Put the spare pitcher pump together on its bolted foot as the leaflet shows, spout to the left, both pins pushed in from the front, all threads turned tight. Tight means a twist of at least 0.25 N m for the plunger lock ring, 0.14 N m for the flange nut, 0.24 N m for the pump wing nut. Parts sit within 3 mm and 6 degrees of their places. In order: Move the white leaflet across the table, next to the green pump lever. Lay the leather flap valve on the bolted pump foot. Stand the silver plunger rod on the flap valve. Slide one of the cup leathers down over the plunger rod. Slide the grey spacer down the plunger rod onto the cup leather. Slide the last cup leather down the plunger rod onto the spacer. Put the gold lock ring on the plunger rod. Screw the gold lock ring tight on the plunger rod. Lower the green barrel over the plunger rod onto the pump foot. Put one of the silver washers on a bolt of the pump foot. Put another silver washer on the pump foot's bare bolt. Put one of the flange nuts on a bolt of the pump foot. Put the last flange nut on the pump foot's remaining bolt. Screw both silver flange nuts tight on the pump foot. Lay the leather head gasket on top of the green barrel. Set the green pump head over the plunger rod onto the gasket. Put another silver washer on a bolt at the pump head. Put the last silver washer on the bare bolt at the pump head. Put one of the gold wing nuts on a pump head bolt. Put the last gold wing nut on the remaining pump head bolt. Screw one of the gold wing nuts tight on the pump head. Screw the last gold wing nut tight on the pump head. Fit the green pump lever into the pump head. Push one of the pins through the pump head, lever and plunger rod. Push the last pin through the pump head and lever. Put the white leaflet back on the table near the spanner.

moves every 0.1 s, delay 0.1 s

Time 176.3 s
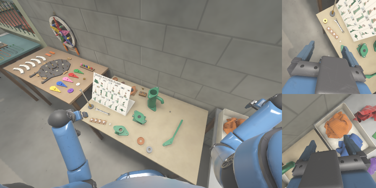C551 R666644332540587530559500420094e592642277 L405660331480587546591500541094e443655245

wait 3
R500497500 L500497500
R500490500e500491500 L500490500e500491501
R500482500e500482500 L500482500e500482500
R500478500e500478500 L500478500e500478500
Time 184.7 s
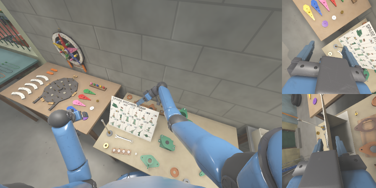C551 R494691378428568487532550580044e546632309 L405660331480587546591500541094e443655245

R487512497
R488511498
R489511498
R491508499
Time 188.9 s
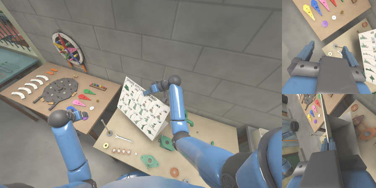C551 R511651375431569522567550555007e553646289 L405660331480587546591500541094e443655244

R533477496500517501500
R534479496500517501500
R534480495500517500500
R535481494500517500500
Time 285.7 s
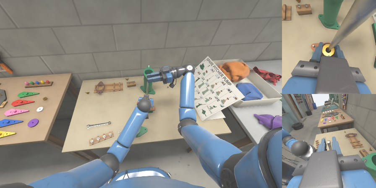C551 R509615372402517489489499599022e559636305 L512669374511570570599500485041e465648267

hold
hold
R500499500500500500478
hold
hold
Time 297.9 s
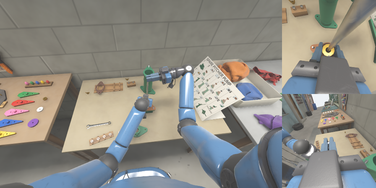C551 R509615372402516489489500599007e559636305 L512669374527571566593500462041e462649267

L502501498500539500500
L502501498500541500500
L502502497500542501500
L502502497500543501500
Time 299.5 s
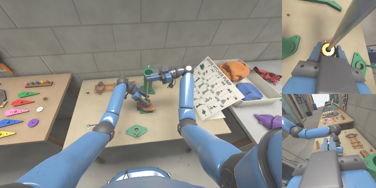C551 R509615372402516489488500599007e559636305 L514670372571571495494500400050e458632296

L500500502500470500500
L500500502500462500500
L499500503500457500500
L499500503501456500500
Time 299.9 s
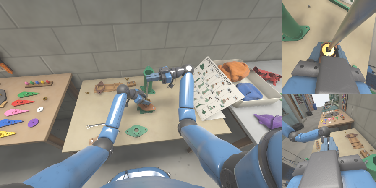C551 R509615372402516489488500599007e559636305 L514670373565571528540500408050e457642283

L498499503501457500500
L498499503500459500500
L497500502500461500500
L497500502500462500500
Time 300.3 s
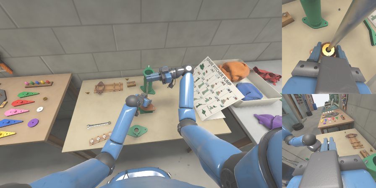C551 R509615372402516489488500599007e559636305 L512669374534571561587500451050e460649268

L497501501500461500500
L497501501500458500500
L496500500500456500500
L496499499500457500500
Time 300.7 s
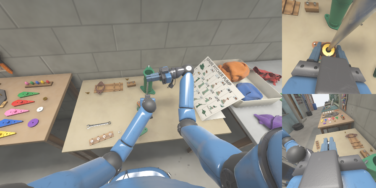C551 R509615372402516489488500599007e559636305 L511670374487571569598500519050e472645271

L497499499500462501500
L498499499500473501500
L499499499500484500494
L499499498500492500500
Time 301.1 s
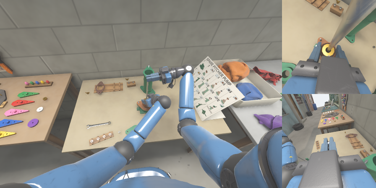C551 R509615372402516489488500599007e559636305 L510670374460570559583501556050e481637278

hold
hold
hold
L500500501500500500494
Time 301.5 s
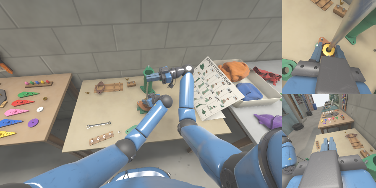C551 R509615372402516489488500599007e559636305 L510669374457570557580501560044e484636280

hold
L500500500500500500494
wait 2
L500500500500501500500
L500500500500506500500
L501500501500514500500
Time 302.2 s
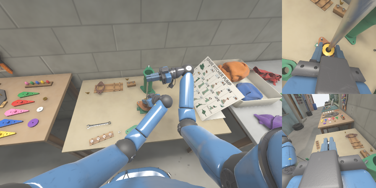C551 R509615372402516489488500599007e559636305 L510669374457570557580501559041e483636280

L502501501500526500500
L503501501500537500500
L503501501499542500500
L503501500499543500500
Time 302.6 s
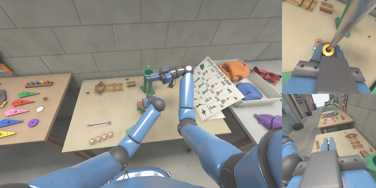C551 R509615372402516489489500599007e559636305 L511669374482570569597500525041e474644272

L503501500500542500500
L503501499500540500500
L503501499500538500500
L503501498500538500500
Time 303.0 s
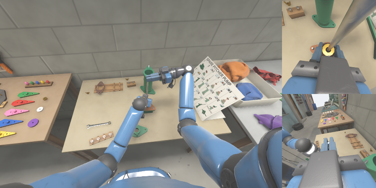C551 R509615372402516489489500599007e559636305 L512669374532571563589500455041e460649268

L502501498500540500500
L502501497500543501500
L502502497500544501500
L501502497500544501500
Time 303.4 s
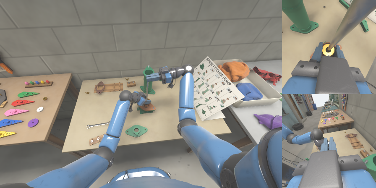C551 R509615372402516489489500599007e559636305 L514669373563570532545500411041e457643281

L500501497500538500500
L500501497499531500500
L500501498499522501500
L499501498499513501500
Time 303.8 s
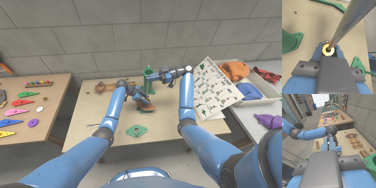C551 R509615372402516489489500599007e559636305 L514669372571570496493501400041e458631297

hold
hold
L500501499499500500510
L500501499499500500509
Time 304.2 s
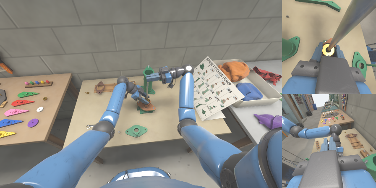C551 R509615372402516489489500599007e559636305 L514669372570570490486501401041e458630299

hold
hold
L500499500
L500499500500496501500
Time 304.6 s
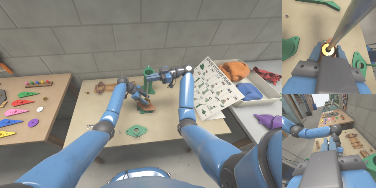C551 R509615372402516489489500599007e559636305 L514670371570570490486500401050e458630299

L500500501500489501500
L500500502500479500500
L500499502500470500500
L500500502500463500500
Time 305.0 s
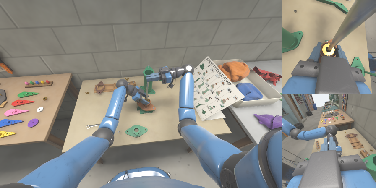C551 R509615372402516489488500599007e559636305 L514670372569571511516500401050e457639288

L499500503501457500500
L499500503501456500500
L499499503500457499500
L498499503500459499500
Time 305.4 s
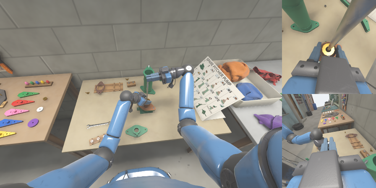C551 R509615372402516489488500599007e559636305 L513670373552571548568500426050e458647274

L497500502501461500500
L497500501500461500500
L497501501500461500500
L497501501500459501500
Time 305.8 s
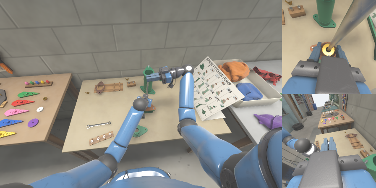C551 R509615372402516489488500599007e559636305 L512669374515571569598500478050e463649267

L496500500500456500500
L496499499500457500500
L497499499500462500500
L498499499500473500500
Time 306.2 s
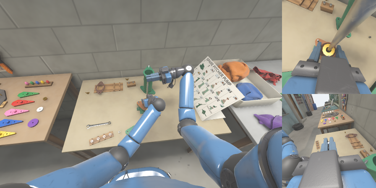C551 R509615372402516489489500599007e559636305 L510670374471571565591500541050e476642273

L498499499500484500494
L499499499499492500500
hold
L500500499500500500494
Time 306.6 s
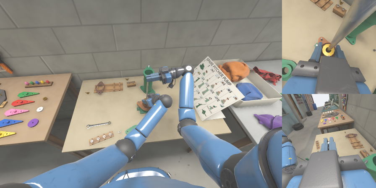C551 R509615372402516489488500599007e559636305 L510669374457571557580500560044e483636280

L500500500
L500500500500500500494
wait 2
L500500500500501500500
L500500500500506500500
L501500500500514500500
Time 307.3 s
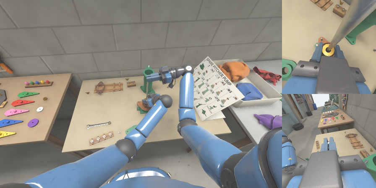C551 R509615372402516489488500599007e559636305 L510669374458570557581500558041e482637279

L502501501500526500500
L503501501500537500500
L503501501500542500500
L503501500500543500500
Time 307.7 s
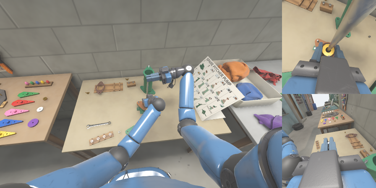C551 R509615372402517489489500599007e559636305 L511669374482571569597500525042e474644272

L503501499500542500500
L503501499500540500500
L503501499500538500500
L502501498500538500500
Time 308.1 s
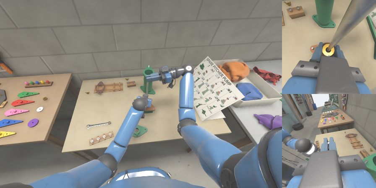C551 R509615372402516489489500599007e559636305 L512669374527571566592500462042e462649267

L502501498499541500500
L502501497499543500500
L502501497500544500500
L501501497500543500500
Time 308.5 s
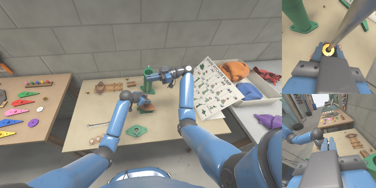C551 R509615372402516489489500599007e559636305 L513669373560571538553500415042e458646276

L500501497499538500500
L500501497499532501500
L499500498500522501500
L499500498500512500510
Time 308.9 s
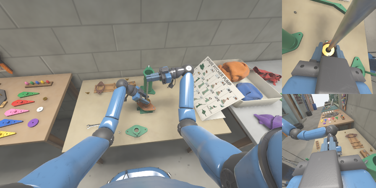C551 R509615372402516489489500599007e559636305 L514669372571571495493501400041e458631297

L499500499500505500509
hold
hold
hold
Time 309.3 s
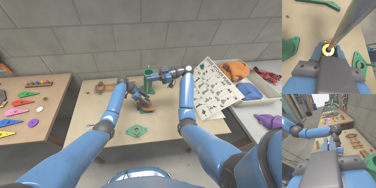C551 R509615372402516489489500599007e559636305 L514670371570570490486501401051e458630298

hold
hold
L501500500500496500500
L501500501500489500500
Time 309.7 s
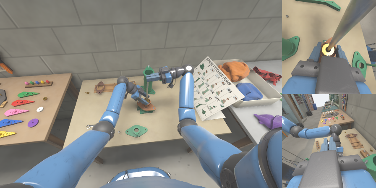C551 R509615372402516489488500599007e559636305 L514670372570571491487501401050e458630298

L500500501500480500500
L500499502500470500500
L500500503500462500500
L499500503500457500500
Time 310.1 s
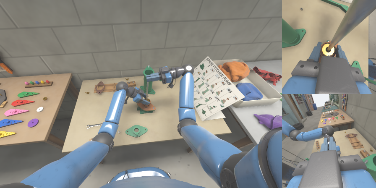C551 R509615372402516489488500599007e559636305 L514670372568571517524500403050e457639288

L499500503500456500500
L498500503500457500500
L498500503500459500500
L497500502501461500500
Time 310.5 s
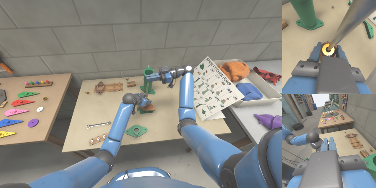C551 R509615372402516489488500599007e559636305 L513670374539571558583500444050e460649268

L497499501501462500500
L497500501500461500500
L497501501500458500500
L496500500500456500500
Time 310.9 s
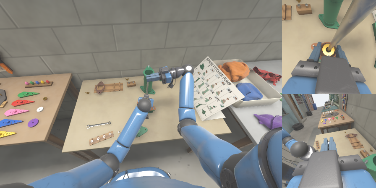C551 R509615372402516489488500599007e559636305 L511670374504571570600500493050e466648267

L496499499500457500500
L497499499500461500500
L498499499500473500500
L499499499500484500494
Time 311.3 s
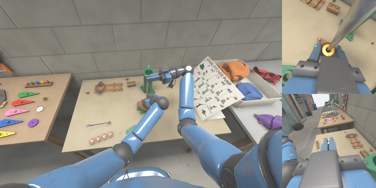C551 R509615372402516489488500599007e559636305 L510670374461570560584500554050e481637278

hold
L499499500500498500500
L499500499499500500494
hold
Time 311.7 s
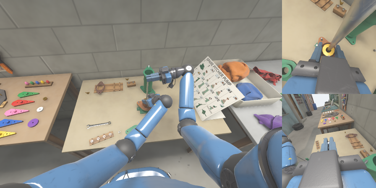C551 R509615372402516489488500599007e559636305 L510669374457570557580500560042e483636280

L500500500500500500494
hold
hold
L500500500500501500500
L500500500500506500500
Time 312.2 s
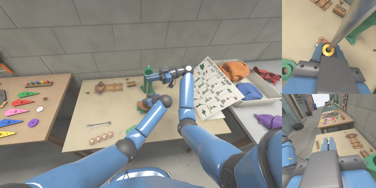C551 R509616372402516489488500599007e559636305 L510669374458571557580500560041e483636280

L501500500500513500500
L502500501500526500500
L503500501500538500500
L503500500500542500500
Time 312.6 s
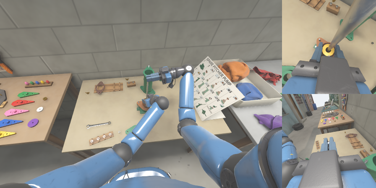C551 R509615372402516489489500599007e559636305 L510670374477571567594500533041e474644272

L503500500500543500500
L503500500500542500500
L503500499500539500500
L503500499500538500500
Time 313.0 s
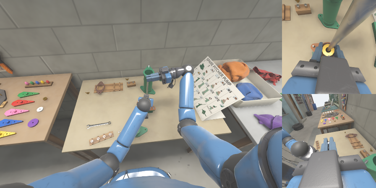C551 R509615372402516489489500599007e559636305 L512670374521571567595500469041e462649267

L503500498500539500500
L502500498500541500500
L502501497500543500500
L502501497499544500500
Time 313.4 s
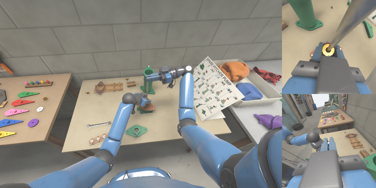C551 R509615372402516489489500599007e559636305 L513670374553571547566501425041e458647272

L501501497499543500500
L500500497500538500500
L500500497500531500500
L499500498499522500500
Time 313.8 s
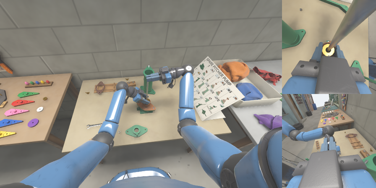C551 R509615372402516489489500599007e559636305 L514670372570571506508501400041e457637290

L499500498499513500500
hold
L499500499500502500500
hold
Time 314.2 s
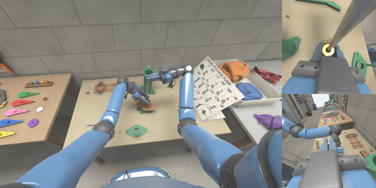C551 R509615372402516489489500599007e559636305 L514670372570570491486501401041e458630298

hold
L500500499499500501510
L500500499499500501509
L499500499500500500500
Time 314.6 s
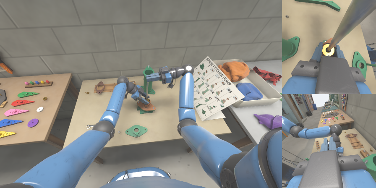C551 R509615372402516489489500599007e559636305 L514670372570571490485500401041e458630299

hold
hold
hold
L501499501500499500500
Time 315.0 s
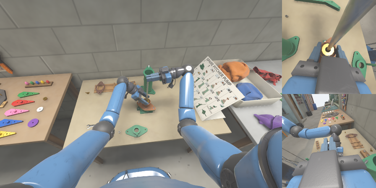C551 R509615372402516489488500599007e559636305 L513670371570571490485501401050e458630299

L501499501500495500500
L500500501500489500500
L500500501500480500500
L500500502500471500500
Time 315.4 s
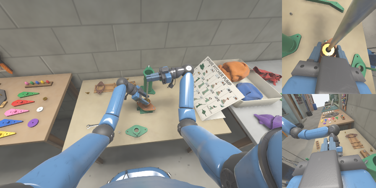C551 R509615372402516489488500599007e559636305 L514670372571571503503500400050e457635292

L500500503500462500500
L500500503500457500500
L499500503500456500500
L498499503500457500500
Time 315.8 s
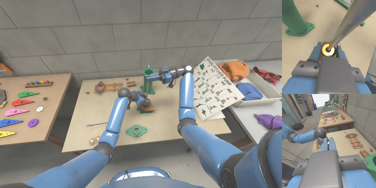C551 R509615372402516489488500599007e559636305 L513670373555571543561500421050e458647274

L498499502501459500500
L497500502501461500500
L497500502500461499500
L497500501500460500500
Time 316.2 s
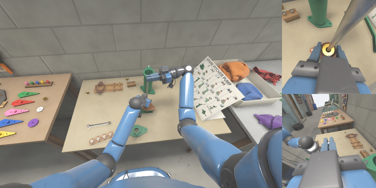C551 R509615372402516489488500599007e559636305 L512670374525571566593500464050e461649267

L497501501500459500500
L496500500500457500500
L496499499500457500500
L497499499500461500500
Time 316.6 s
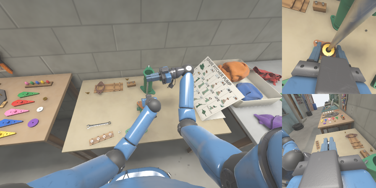C551 R509615372402516489488500599007e559636305 L511670374481571568596500526050e472645271

L498499499500473501500
L498499499500484501494
hold
L500499499500498499500
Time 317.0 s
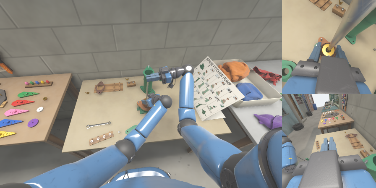C551 R509615372402516489488500599007e559636305 L510669374458570557581500559050e483636279

hold
L500500500
L500500501500500500494
hold
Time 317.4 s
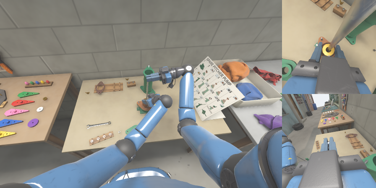C551 R509615372402516489488500599007e559636305 L510669374458570557580500560042e483636280

L500500500500500500494
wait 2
L500500500500501501500
L500500500500506501500
L500500501499514500500
L501500501499526500500
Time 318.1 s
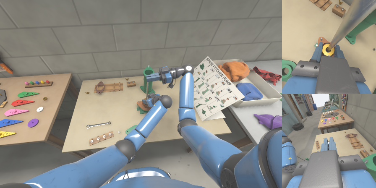C551 R509615372402516489489500599007e559636305 L510669374460570559582500557041e482637279

L502501501500537500500
L503501501500542500500
L503501500500543500500
L503501500500541500500
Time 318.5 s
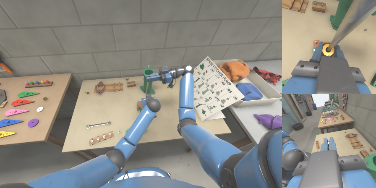C551 R509616372402517489489500599007e559636305 L511669374500571570600500500041e467648268

L503501499500539500500
L503501499500539500500
L503501498500539500500
L503501498500540500500
